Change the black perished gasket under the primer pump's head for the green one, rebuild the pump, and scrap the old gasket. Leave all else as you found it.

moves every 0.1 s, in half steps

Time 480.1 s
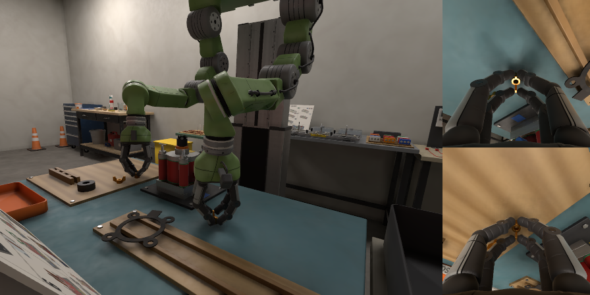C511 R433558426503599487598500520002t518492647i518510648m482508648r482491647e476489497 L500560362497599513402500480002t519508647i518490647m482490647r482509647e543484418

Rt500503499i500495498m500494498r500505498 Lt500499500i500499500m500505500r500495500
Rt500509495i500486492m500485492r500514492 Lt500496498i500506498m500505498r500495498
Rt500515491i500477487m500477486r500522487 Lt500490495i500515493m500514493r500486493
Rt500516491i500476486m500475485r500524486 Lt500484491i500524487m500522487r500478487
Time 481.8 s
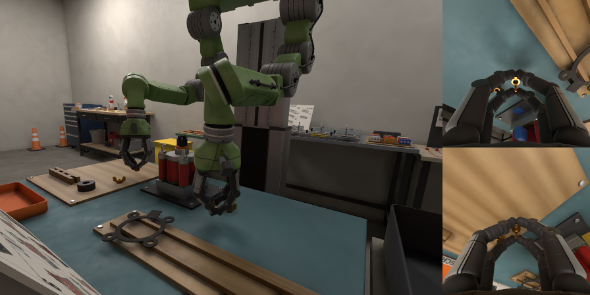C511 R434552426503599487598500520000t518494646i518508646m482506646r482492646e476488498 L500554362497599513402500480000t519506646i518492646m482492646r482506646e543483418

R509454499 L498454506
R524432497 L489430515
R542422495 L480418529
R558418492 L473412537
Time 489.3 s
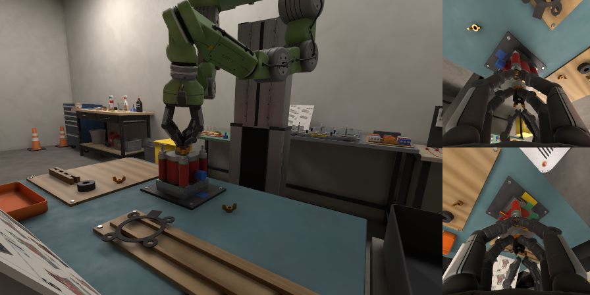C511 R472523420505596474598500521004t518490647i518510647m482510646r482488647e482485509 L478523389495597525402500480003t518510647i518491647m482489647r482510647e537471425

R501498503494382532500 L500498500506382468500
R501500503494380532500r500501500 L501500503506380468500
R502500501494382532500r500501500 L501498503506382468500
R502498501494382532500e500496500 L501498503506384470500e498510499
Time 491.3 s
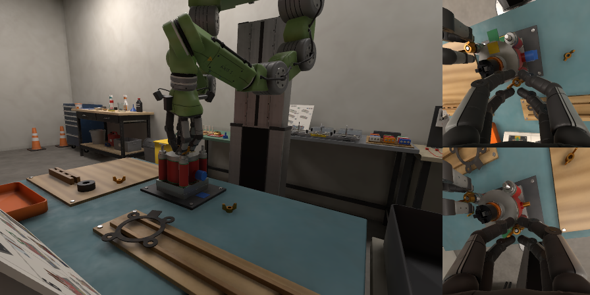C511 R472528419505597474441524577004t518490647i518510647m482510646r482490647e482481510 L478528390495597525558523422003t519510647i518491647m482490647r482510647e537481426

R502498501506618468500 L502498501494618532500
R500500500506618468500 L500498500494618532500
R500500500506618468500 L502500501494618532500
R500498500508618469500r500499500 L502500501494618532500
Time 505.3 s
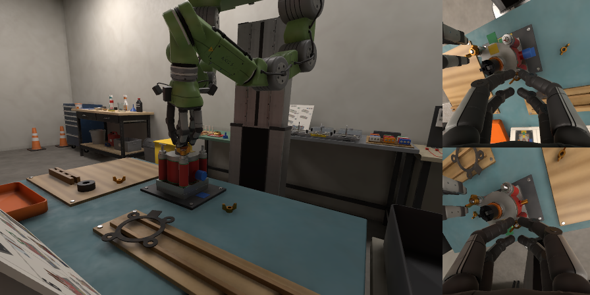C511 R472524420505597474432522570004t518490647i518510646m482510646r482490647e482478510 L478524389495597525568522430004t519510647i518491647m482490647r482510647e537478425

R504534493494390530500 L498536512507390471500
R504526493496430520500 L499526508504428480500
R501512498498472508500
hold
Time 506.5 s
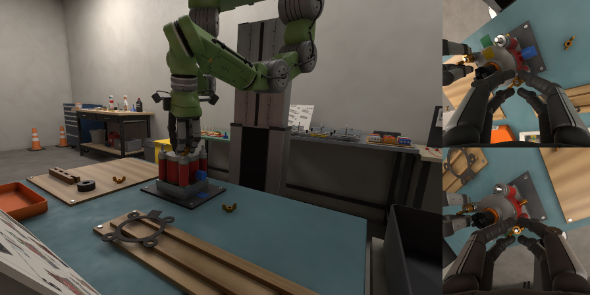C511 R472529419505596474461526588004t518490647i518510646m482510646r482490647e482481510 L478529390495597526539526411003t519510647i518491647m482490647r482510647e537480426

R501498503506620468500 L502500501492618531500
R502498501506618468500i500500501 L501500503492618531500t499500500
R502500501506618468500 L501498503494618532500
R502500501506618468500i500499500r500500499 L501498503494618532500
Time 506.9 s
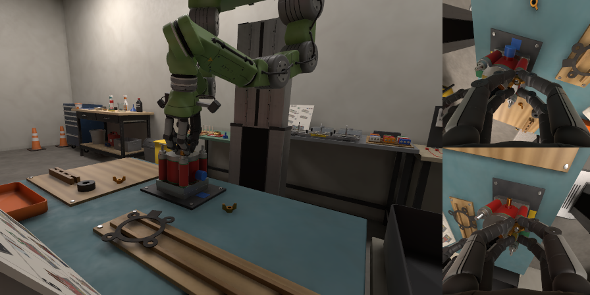C511 R472529419505596474547520586004t518490647i518510647m482510646r482490647e482484509 L478529390495597526453520414003t518510647i518491647m482490647r482510647e538476426

R499500502508618469500 L502500501494618532500m500500499
R499500502508618469500 L502500501494618532500
R501500503506618468500r500499500 L502500501494618532500
R501500503506618468500 L501498503492618531500
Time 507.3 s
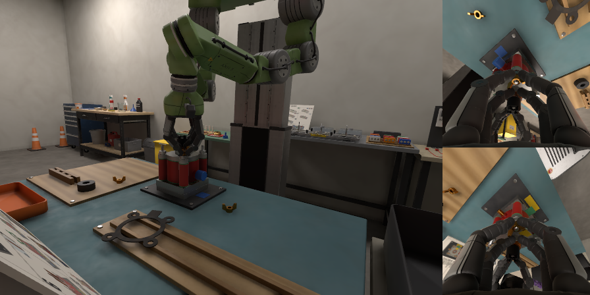C511 R472529419505596474598500520003t518490647i518509647m482510646r482491646e482487508 L478529390495596526402500481003t518510647i518491647m482491646r482510647e538473426

R501500503506618468500r500498501 L502500501492618531500
R502502501508618469500 L502500501494618532500t501500500m500499501
R502502501508618469500r500497502e499504496 L502500501494618532500
R501490504504568482500i500501500 L501490496496568518500
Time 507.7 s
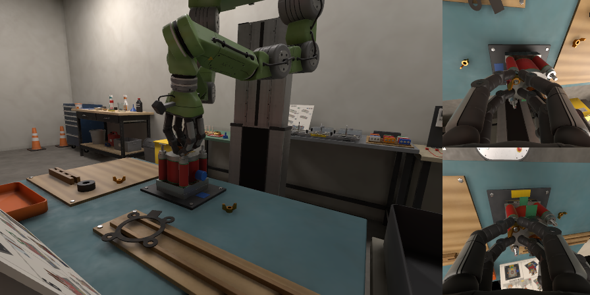C511 R472529419505597475579481442003t518490647i518509647m482510646r482490646e482490507 L478529390495597526421480559003t519510647i518491647m482491646r482510647e538469427

R499468510498476506500 L502468492500476494500m500498501
R498464512494408523500r500499501 L502464492504408476500
R502478507494384530500r500500499 L501476496506384470500
R503494503494382532500 L502494501506380468500m500501500
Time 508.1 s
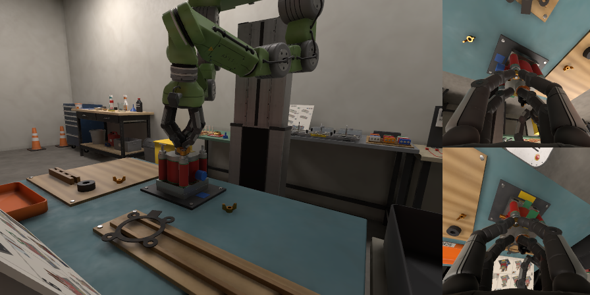C511 R472523420505597474600494500004t518490647i518510647m482510646r482489647e482486508 L478524389495597525400495501003t519510647i518491647m482489647r482510647e538469426

R502500501494382532500r500501499 L502498501506382468500m500501500
R500500500494382532500 L502500501506382468500
R500498500494382532500 L501500503506382470500
R501498503492380531500 L501498503506382470500
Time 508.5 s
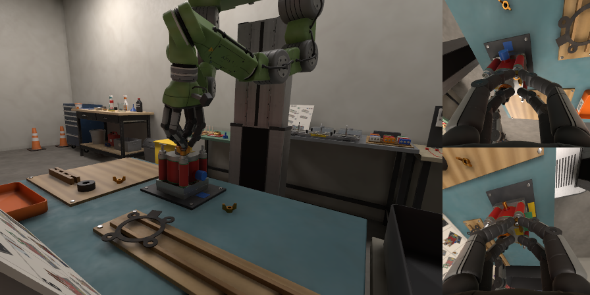C511 R472524420505597475564516575004t518490647i518510647m482510646r482490646e482484509 L478524389495597525436516425003t519510647i518491647m482490647r482510647e537473426

R503500503492382531500e502482507 L501498503506382468500
R501500503494382532500 L501498503506382468500
R501498503494382532500 L501500503506382468500
R502498501492382531500 L502500501507384471500e497510497
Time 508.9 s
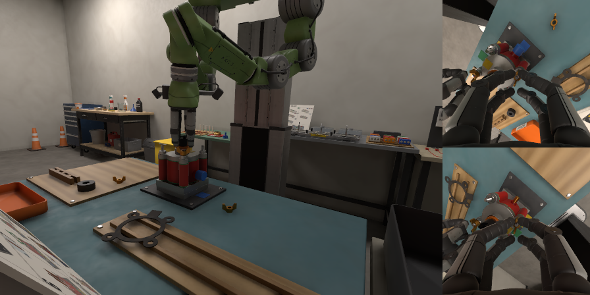C511 R472524420505597475481526595004t518490647i518510647m482510646r482490646e482480510 L479524389495597525519526405003t519510647i518491647m482490647r482510647e537477425

R502500501492382531500 L500500500507382471500e499502497
R501510498492382531500 L501510504506382468500
R502530494494382532500 L501530511506382468500
R504532493494408525500 L499532510506408477500
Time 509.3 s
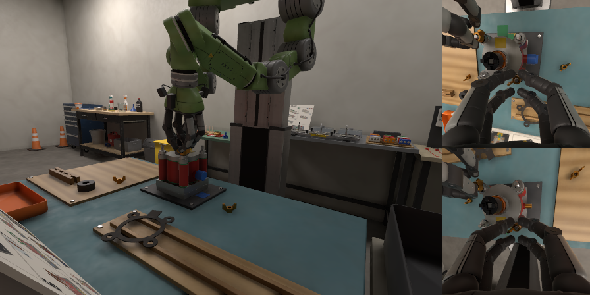C511 R472528419505597475412517545004t518490647i518510647m482510646r482490646e482479510 L478528390495597525587517454003t519510647i518491647m482490647r482510647e537480425

R503518497496454511500 L500518506502454488500
hold
L501498503500498500500
hold
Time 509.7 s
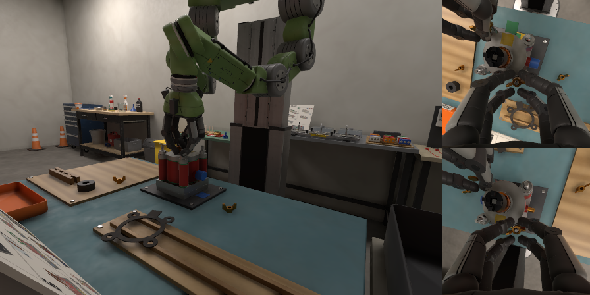C511 R472529419506596474407515535004t518490647i518510647m482510646r482490646e482479510 L478529390495597525593514465003t519510647i518491647m482490647r482510647e537482426

R501498503499500502500
hold
R502500501 L502500501
R502500501502526492500 L502500501498526508500e500488500
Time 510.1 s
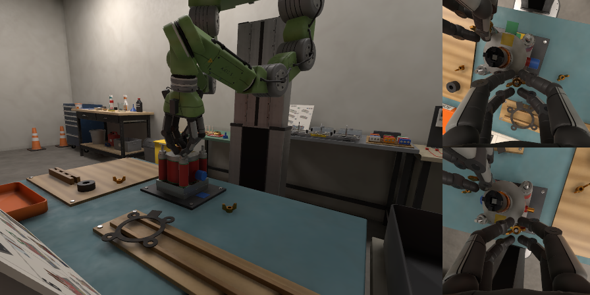C511 R472529419505596474408515536004t518490647i518510647m482510646r482490646e482479510 L478529390495597525592515463003t519510647i518491647m482490647r482510647e537482426

R502500501504572480500 L502498501496572520500
R500498500505604472500 L502498501495606528500
R502498501506616470500 L502498501494616530500
R501498503508618469500 L502500501494618532500t499500500
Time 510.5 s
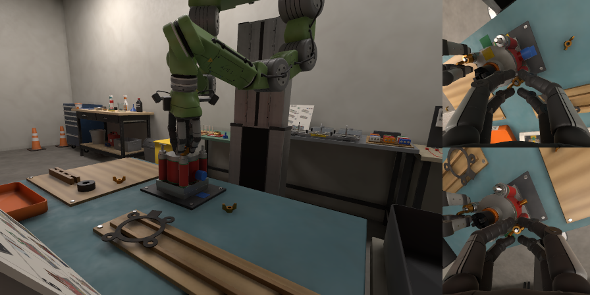C511 R472529419505597474461526588004t518490647i518510646m482510646r482490646e482481510 L478529390495597526539526411003t519510647i518491647m482490647r482510647e537479426

R500500500506618468500e499506496 L501500503494618532500
R500500500506618468500 L501500503492618531500
R502500501506618470500 L501498503492618531500
R501498503507618471500r500500501 L502498501494618532500
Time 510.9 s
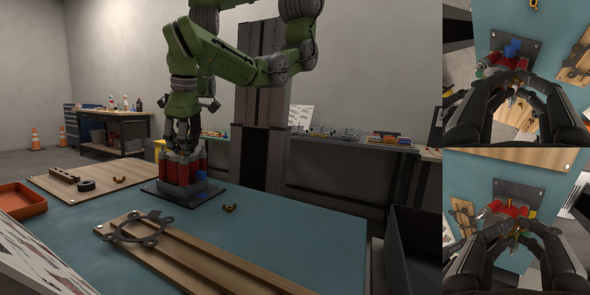C511 R472529418505596474546521586004t518490647i518510646m482510646r482490646e482483509 L478529390495597525453520414003t518510647i518491647m482490647r482510647e538475426

R501498503506620468500 L502500501494618532500
R499500502506620468500 L502500501494618532500t500501500m500499500
R501500503506618468500 L502500501494618532500
R502500501506618468500r500499500 L502500501494618532500
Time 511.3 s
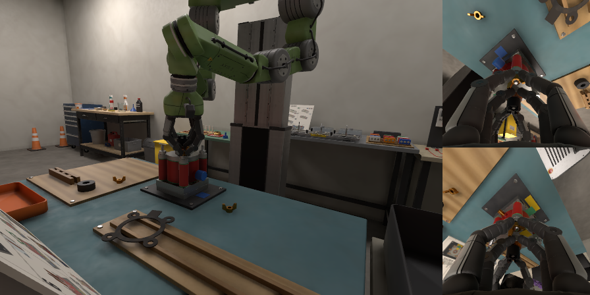C511 R472529419505596474598500520004t518490647i518510647m482510646r482491647e482486509 L478529390495596526402500481004t518510647i518491647m482491646r482510647e538472426

R502502501506618468500 L502500501492618531500
R502502501506618468500r500498500 L502502501492618531500t500499500
R501500503506618468500 L502502501494618532500m500497501e502478501
R501488504504568480500 L503488497
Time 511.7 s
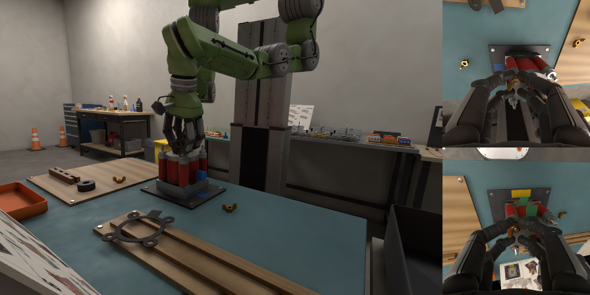C511 R472529419505596474579480442004t518490647i518510647m482510646r482490646e482489508 L478529390495597526422481559003t518510647i518491647m482491646r482510647e538468427

R499468508500476506500i500499500r500498501 L502466492502476494500
R501464511496408524500e501474504 L502464492504408476500
R502478507494384530500r500500501e501474504 L501478496506384470500
R501494504494382532500r500501500 L502494501506380468500m500501500
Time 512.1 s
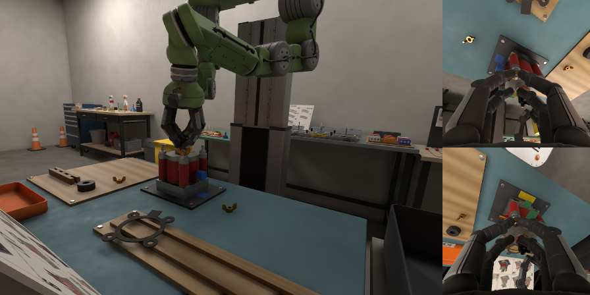C511 R472524420505597475600494499003t518490647i518509647m482510646r482489648e482485509 L478524389495597525400494501003t518510647i518491647m482489647r482510647e538468426

R499500502494382532500i500501500r500501499 L502498501506380468500
R500500500494382532500r500501499 L501498503506382468500
R502498501492382531500 L501498503506382468500
R502498501492380531500 L499498502506382468500
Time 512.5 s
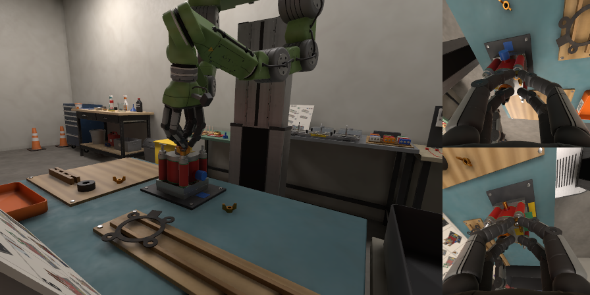C511 R472524420505597474564516575004t518490647i518510647m482510646r482490647e482483509 L478524389495597525436516425003t518510647i518491647m482489647r482510647e537472426

R501500503494382532500 L502500501506384470500
R501498503494382532500 L502500501506384470500
R503500503494382532500e501480504 L501500503506382468500
R502500501494382532500 L501498503506382468500
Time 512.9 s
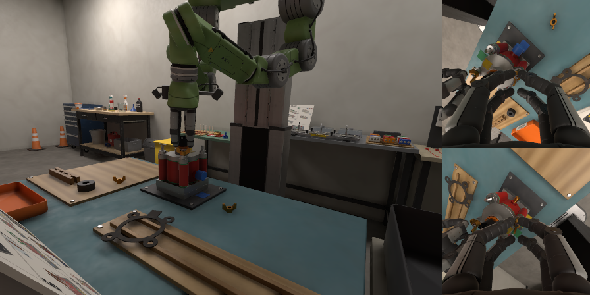C511 R472524420505597475481526595004t518490647i518510647m482510646r482490647e482480510 L478524389495597525519526405003t518510647i518491647m482490647r482510647e537476425

R502500501492382531500e500496500 L502498501506382468500e499512497
R501508498492382531500 L501510503506382470500e500512500
R502530494494382532500 L499530510507382471500
R504532493496408524500 L498534512506408477500
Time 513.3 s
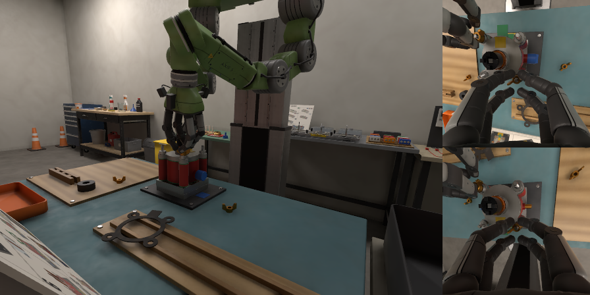C511 R472528419505597475413516546004t518490647i518510647m482510646r482490647e482479510 L478528390495597526587517454003t518510647i518491647m482490647r482510647e537480425

R503518497496452511500 L500518506502452488500
hold
R501500503
hold
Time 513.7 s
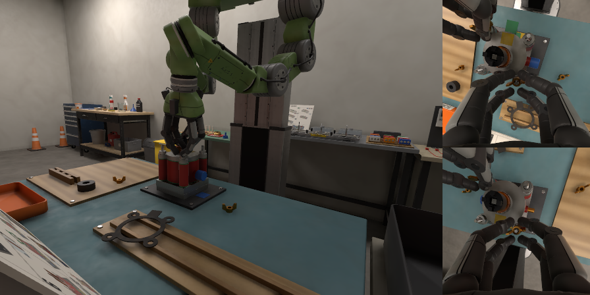C511 R472529419506596474407515534004t518490647i518510647m482510646r482490647e482479510 L478529390495597525592514465003t518510647i518491647m482490647r482510647e537482426

hold
R502498501504548489500 L502500501498548512500
R500498500506596475500 L502500501496596524500
R500498500506616470500 L502498501494616530500
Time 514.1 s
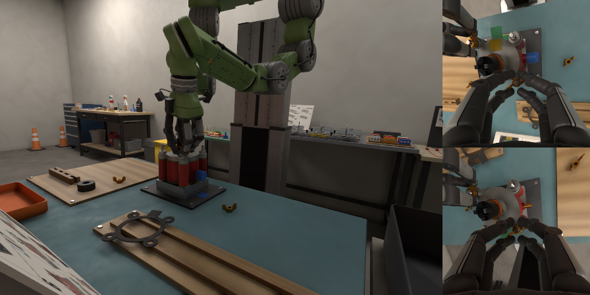C511 R472529419506597475433522571004t518490647i518510646m482510646r482490647e482480509 L478529390495596526567522429002t518509646i518491647m482490647r482510647e537481426

R501500503506618470500 L502498501494618532500t500501500
R501500503506618468500 L501498503494618532500
R502498501506620468500 L501498503494618532500
R500498500508620469500 L501500503494618532500
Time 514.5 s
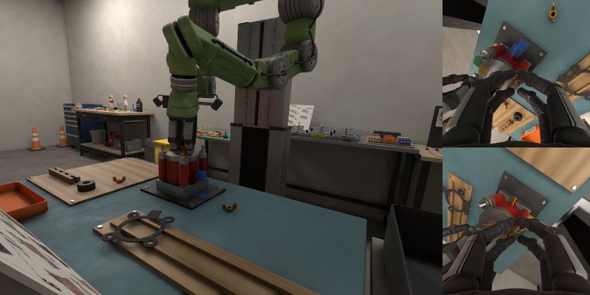C511 R472529418505597474515525596004t518490647i518510646m482510646r482491646e482483509 L478529390495596526484525404003t518510646i518491647m482490647r482510647e537477426

R500498500506618468500 L502500501494618532500
R501500503506618468500i500499500 L502500501494618532500
R501500503506618468500 L502498501494618532500
R501500503508618469500e499508497 L502498501493618534500m500500499
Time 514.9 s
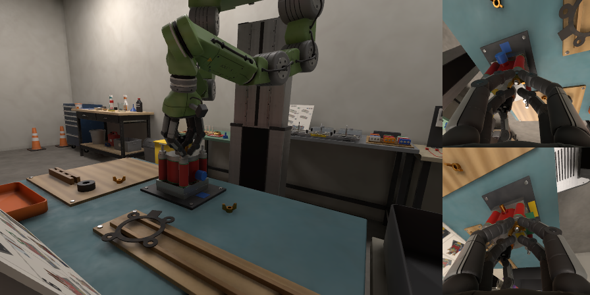C511 R472529418505596474586508550004t518490647i518510647m482510646r482491646e482486509 L478529390495596526414509451003t518510646i518491647m482490647r482510647e537474426

R501500503508618469500r500499501 L502500501493620534500
R501500503508618469500r500498501 L502500501492618531500
R502502501506620468500 L502500501492618531500
R502502501506620468500 L502500501494618532500m500498501
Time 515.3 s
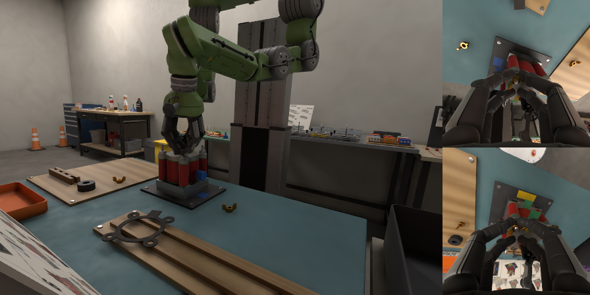C511 R472529419505596474593486466003t518490647i518509646m482510646r482491646e482488508 L478529390495597525407486534003t518510646i518491647m482492645r482510647e538470427

R501498503507602473500r500497501 L503498499495604528500
R500480506502522494500 L502480494498522506500m500498502
R499462510496436518500i500501501 L503464490503436484500m500498502
R501468509494392530500i500501500e500474506 L502468494505392472500
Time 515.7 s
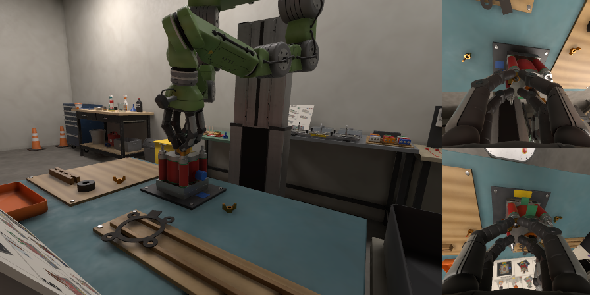C511 R472524420505597474594487468004t518490647i518510647m482510646r482489647e482488508 L478525389495597525406486533003t518510646i518491647m482489647r482510647e538468426

R502488507494382532500r500501500e501478504 L502486501506382468500
R501498503494382532500e501482504 L501496503506382468500m500501499
R500500500494382530500 L502500501506382468500
R500500500494382532500 L500500500506382468500
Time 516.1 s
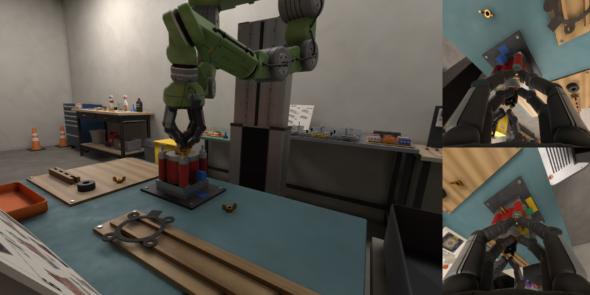C511 R472524420505597475586508551004t518490647i518510646m482510646r482490647e482484509 L479524389495597526414509450003t518510646i518491647m482490647r482510647e537471425

R501500503494382532500 L500500500506382468500
R502498501494380532500 L501498503506382468500
R502498501494382530500 L501498503506382470500
R501498503492382531500 L501498503506382470500
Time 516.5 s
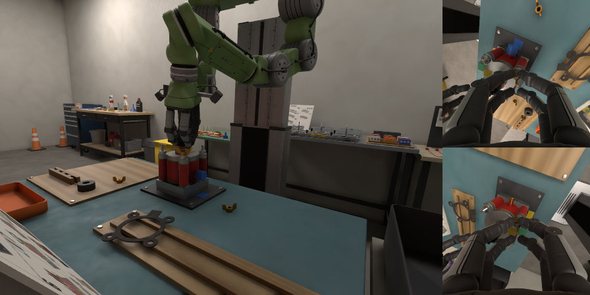C511 R472524420505597475514524596004t518490647i518510646m482510646r482490647e482481509 L478524389495597525485524404003t518510646i518491647m482490646r482510647e537475425

R501500503492382531500 L501500503506382468500
R501498503494382532500 L501498503506382468500e497504497
R502502501494382532500 L501502503506382468500
R503520497494382532500e500486500 L502520507506382468500
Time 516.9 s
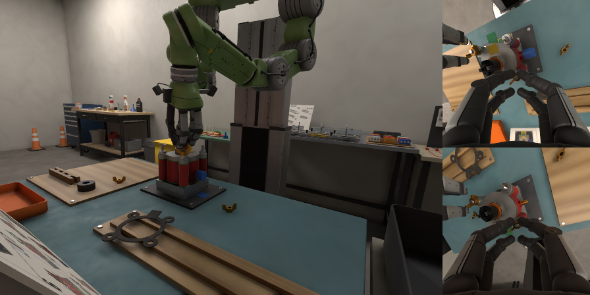C511 R472525420505597475432522570004t518490647i518510646m482510646r482490647e482479510 L478525389495597525568522430003t518510646i518491647m482490646r482510647e537478425

R502536492495390528500 L499534510506390470500e503530505
R502526494496430518500 L499528508504430482500e504518506
R501508498 L501510504502474494500e504506501
R504500501497496501500 Le502502501
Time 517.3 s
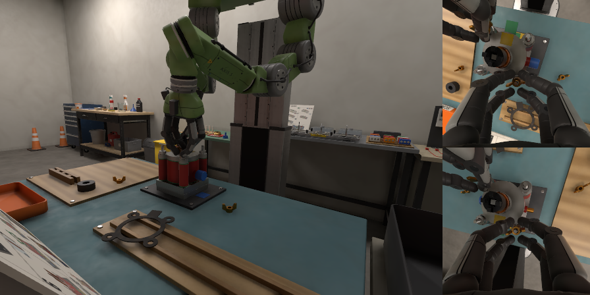C511 R472529418505597475407514535004t518490647i518510646m482510646r482490647e482478510 L478529390495597526592514464003t518510646i518491647m482490646r482510647e537482426

L501498503500500500500
R501500503500500500500
L502498501
hold
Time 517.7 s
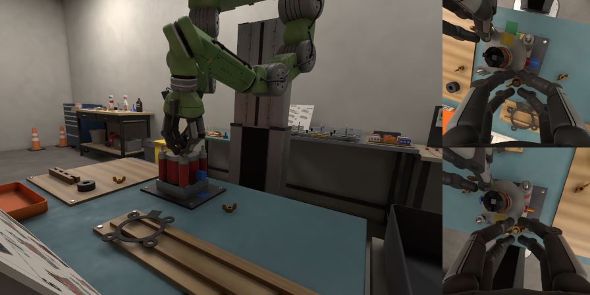C511 R472529419505597475407514535004t518490647i518510646m482510646r482490647e482478510 L478529390495597526592514465003t518510646i518491647m482490646r482510647e537482426

R502498501501506498500 L502500501499506502500
R502498501501538490500 L502500501497538510500
R501500503504572482500 L502500501496572520500
R501500503506588477500 L501498503496588524500
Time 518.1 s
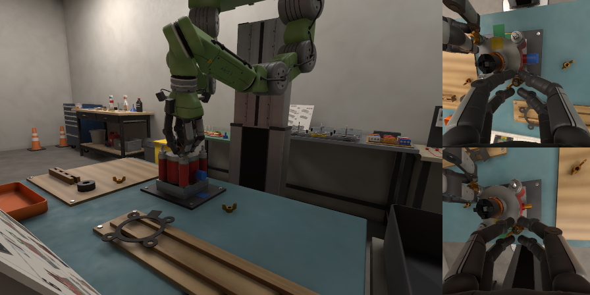C511 R472529419505597475426521564004t518490647i518510646m482510646r482490647e482479510 L478530390495597526573521435003t519510646i518491647m482490646r482510647e537481426

R502498501504592476500 L502500501496592526500
R502500501504592476500 L500500500494592525500
R502500501506592477500 L500498500494592523500
R500498500506592477500e499504497 L501498503494592523500
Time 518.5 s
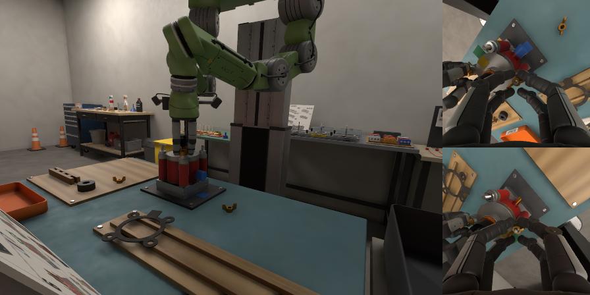C511 R472530419505597475487526596004t518490647i518510646m482510646r482490647e482482509 L478529390495597525513526404003t519510646i518491647m482490646r482510647e537479426

R500498500506590477500r500500499 L501500503496590524500
R500498500502576480500 L501500503496576520500t500501501
R501498503503562484500 L502500501497560516500
R501498503502554486500 L504500501498552514500m500499501
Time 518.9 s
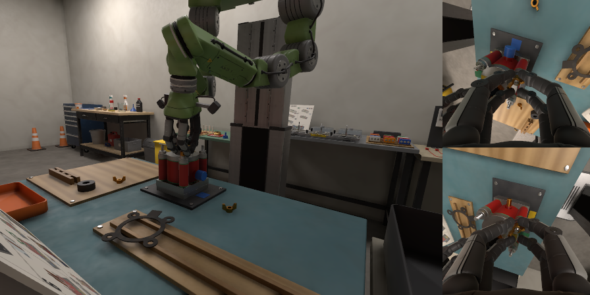C511 R472529419505597475540521589004t518490647i518510646m482510646r482491646e482483509 L478530390495597526460522411003t519510647i518491647m482491646r482510647e537476426

R499498502502552486500i500499501 L504498501498552514500
R499500502502550486500r500498501 L502500501498552514500t499500500
R501500503502550486500 L502500501498550514500
R501500503504552489500 L504500501496550513500
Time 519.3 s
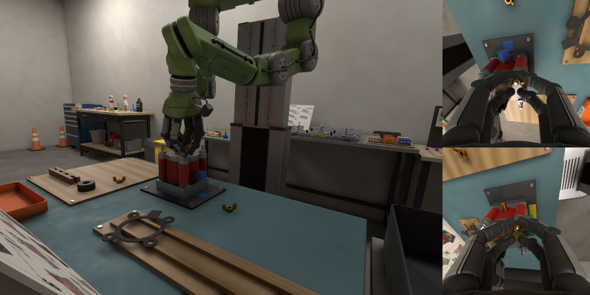C511 R472529419505596474571514568003t518490647i518509647m482510646r482491646e482484509 L478529390495596526428515432003t518510647i518491647m482491647r482510647e537474426

R499500502504552487500 L504500501495552515500m500498500
R500500500502552486500i500500499r500497501 L502500501498552514500
R501502503502552486500 L502500501498552514500m500497501
R501500503504552487500r500496502 L502500501498552514500
